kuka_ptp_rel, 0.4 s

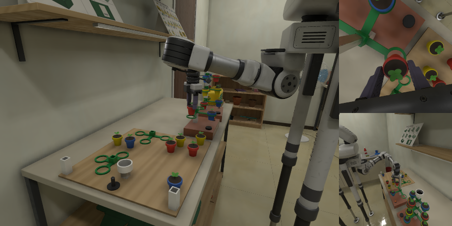R joints -35 105 90 124 78 82 46, 595 -185 169, 0 0 -100, -73 69 0, 49. Torso joints 643. Base. Camera 329 758 434, 37 -88 -30, -92 -39 1

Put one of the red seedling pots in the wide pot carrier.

PTP_REL {A1 0.29, A2 -0.76, A3 1.44, A4 0.15, A5 1.41, A6 -0.78, A7 -0.29}
GRIP(46.5)
